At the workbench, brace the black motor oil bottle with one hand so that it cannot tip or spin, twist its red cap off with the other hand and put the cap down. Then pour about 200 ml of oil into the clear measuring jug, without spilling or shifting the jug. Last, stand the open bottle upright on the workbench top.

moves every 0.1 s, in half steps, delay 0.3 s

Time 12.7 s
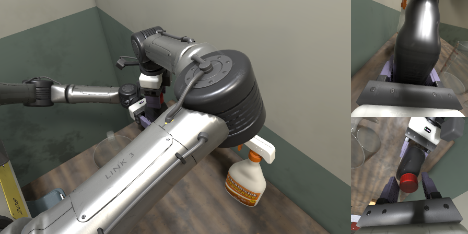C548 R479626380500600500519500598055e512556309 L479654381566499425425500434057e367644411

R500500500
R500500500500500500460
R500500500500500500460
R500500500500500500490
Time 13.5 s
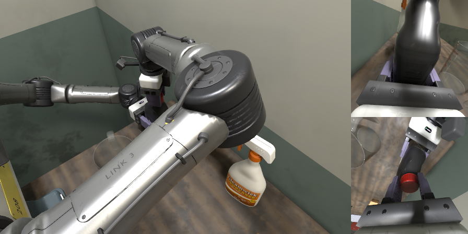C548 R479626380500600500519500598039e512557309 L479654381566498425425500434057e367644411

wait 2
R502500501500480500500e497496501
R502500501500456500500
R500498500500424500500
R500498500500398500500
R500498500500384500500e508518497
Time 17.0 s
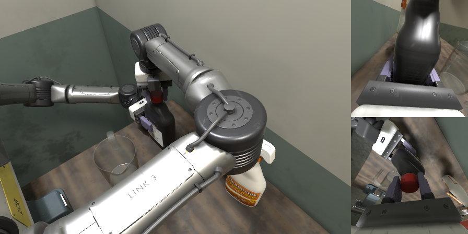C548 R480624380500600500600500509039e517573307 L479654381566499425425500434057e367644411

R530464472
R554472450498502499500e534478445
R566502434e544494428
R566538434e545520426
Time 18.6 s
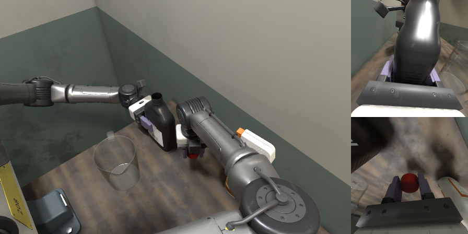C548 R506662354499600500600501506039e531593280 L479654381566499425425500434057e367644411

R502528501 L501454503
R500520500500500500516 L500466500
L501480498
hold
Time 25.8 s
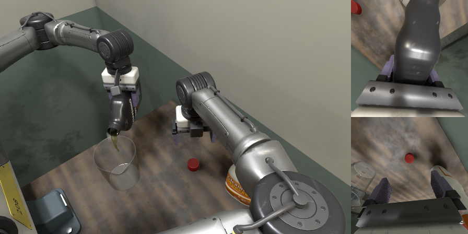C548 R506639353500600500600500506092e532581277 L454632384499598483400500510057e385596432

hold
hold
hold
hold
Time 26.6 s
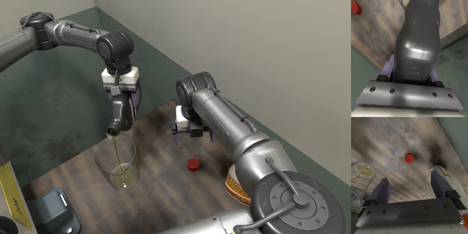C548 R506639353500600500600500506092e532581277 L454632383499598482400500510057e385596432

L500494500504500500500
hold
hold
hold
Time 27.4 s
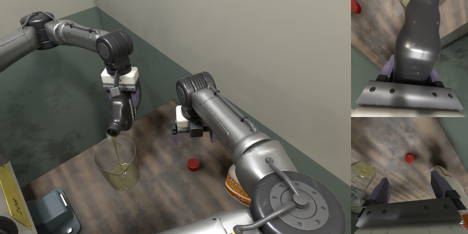C548 R506639353500600500600500506092e532581277 L454632383499599484400500510057e385595432

hold
hold
hold
hold
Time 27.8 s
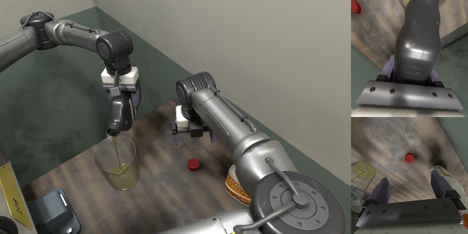C548 R506639353500600500600500506092e532581277 L454632383499599484400500510057e385595432

hold
L502500501486500502500
L501500498471500502500
L499492497463500503500
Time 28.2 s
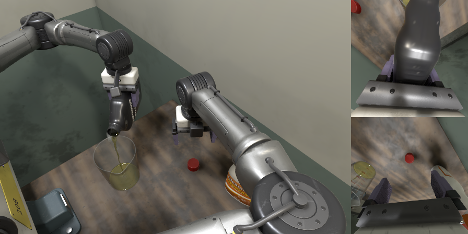C548 R506639353500600500600500506092e532581277 L454632383499599484400500510057e385595432

L498482495463500503500
L500480491463500503500
L501482487465500504500
L500482485465500504500
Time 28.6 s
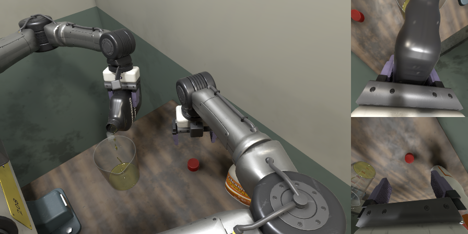C548 R506639353500600500600500506092e532581277 L454632383497595467400500510057e382598432

L500482485463498503500
L509480491466492502500
L520478496468486503500
L529484500471480502500e496512498
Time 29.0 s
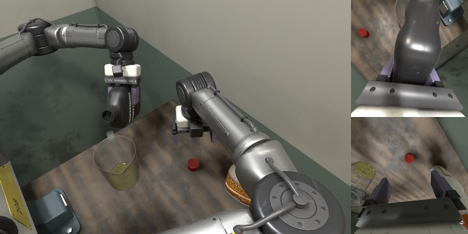C548 R506639353500600500600500506092e532581277 L454628380494582444400500510057e380602432

L530492501471476500500e490516498
L530502503472474498500e487524494
L530508503473474496500e488528492
L532516502473474496500
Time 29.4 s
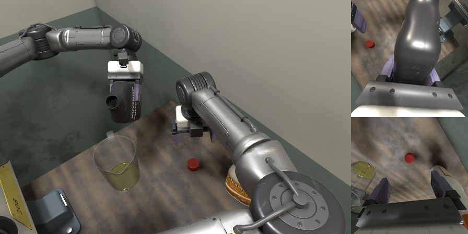C548 R506639353500600500600500506092e532581277 L457625378500566425400500501057e379605431

L532520502471474495500
R500498500 L531524504472474494500
L533530504473474492500
L531534504474474490500
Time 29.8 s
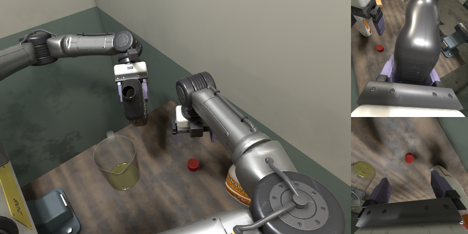C548 R506639353500600500600500506092e532581277 L464627379516550415402500482057e376611430

L529538504475474488500
L527540504475474488500
L527542504475474488500
L524544505475474486500
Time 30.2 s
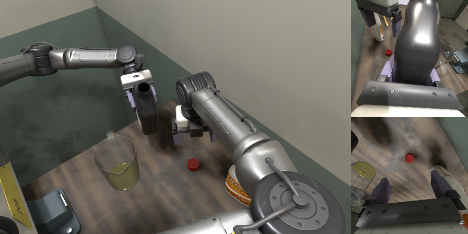C548 R506639353500600500600500506092e532581277 L471633379535531411407500464057e373621426

L520546505478474485500
L514544502484476488500
L512540503489480490500
L508532502494486495500
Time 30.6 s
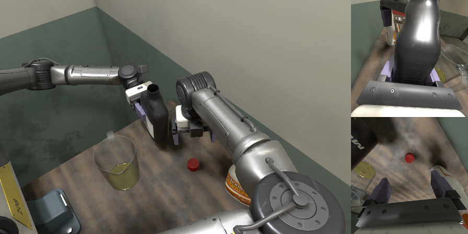C548 R506639353500600500600500506092e532581277 L476642380553511416416500446057e370633420

L506526501
L503518499
L502510501
hold
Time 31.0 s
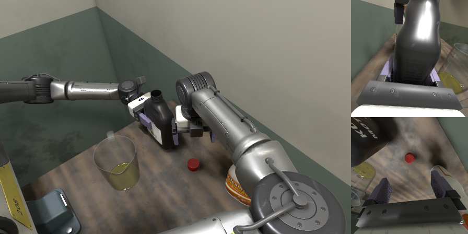C548 R506639353500600500600500506092e532581277 L479651381566500424424500434057e367643413

L500502500
hold
hold
L500490500
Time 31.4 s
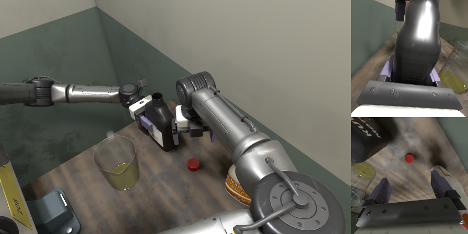C548 R506639353500600500600500506092e532581277 L479654381566499425425500434057e368644411

L500476500
L500458500e496478518
L502448501e498476519
L502454501e498480514
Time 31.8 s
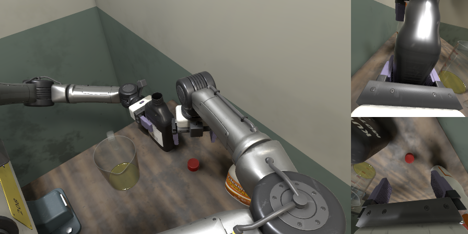C548 R506639353500600500600500506092e532581277 L479654381566500425425500434057e367644411

L502466501499500497500e498488510
L500482500
hold
hold
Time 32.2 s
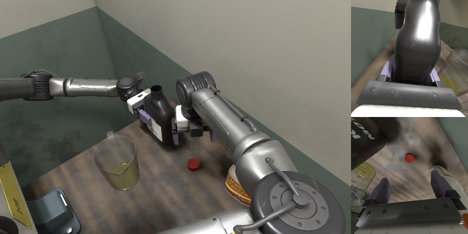C548 R506639353500600500600500506092e532581277 L479645381566501425425500434057e367639415

hold
L500490500
L498482499500504500500
L494478499504512502500
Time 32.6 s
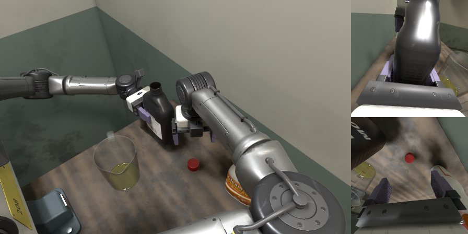C548 R506639353500600500600500506092e532581277 L479643381566500425425500434057e367639416

L490478498506518505500
L486476498513522510500
L484474497518524513500
L481472498521524512500
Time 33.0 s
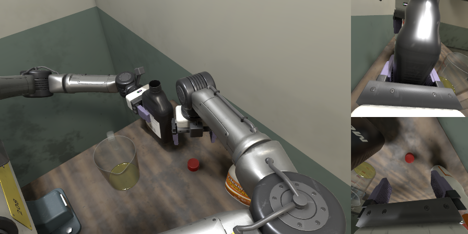C548 R506639353500600500600500506092e532581277 L478641381563501422422500437057e368637417

L478472496522524510500
L475472497524524511500
L474472499524524511500
L472472498524524509500
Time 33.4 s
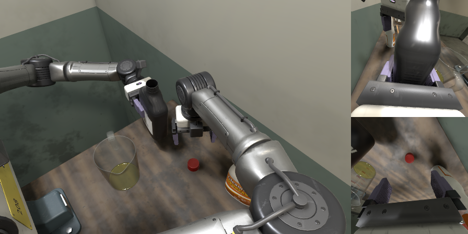C548 R506639353500600500600500506092e532581277 L475636380548516414413500451057e371628423

L472474498523524506500
L470476497523524506500
L470478497523526506500
L471480500524526505500
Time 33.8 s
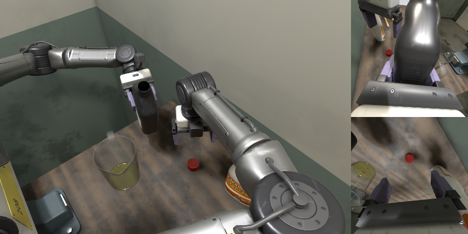C548 R506639353500600500600500506092e532581277 L469631379531535412406500467057e374618428

L471484500525524503500
L471488500526524501500
L471494500526524501500
L473496501524524500500
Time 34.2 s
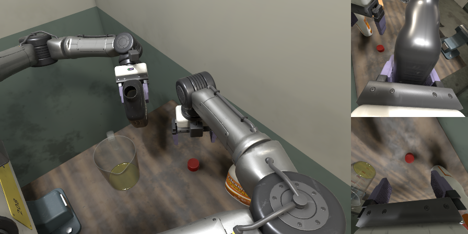C548 R506639353500600500600500506092e532581277 L463627379513552416401500485057e376611430

L477500502524522500500e511474505
L482506501522516499500e506476505
L488508503519508498500
L493510510523502498500
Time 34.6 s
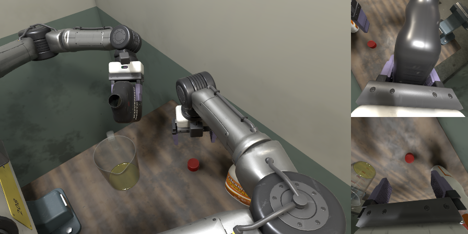C548 R506639353500600500600500506092e532581277 L457625379499568426400501502057e378605431

L499510517531500499500
L503510517535500496500
L504508515535500496500
L500512513535500496500
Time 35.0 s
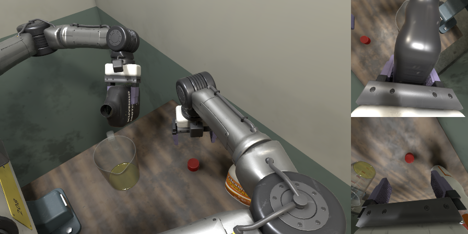C548 R506639353500600500600500506092e532581277 L454628379495579439400501509057e379601432

L501514512535500496500
L501508507532500497500
L502496505530500496500
L501490503525500498500
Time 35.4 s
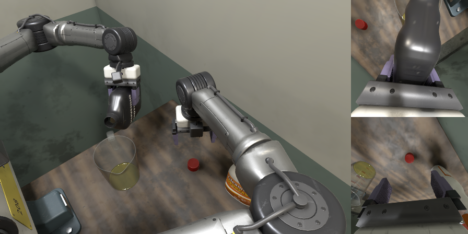C548 R506639353500600500600500506092e532581277 L454631382497592461400500510057e381598433

L500488500521500498500
L500490500516500499500
L500490500514500498500
L500492500509500500500
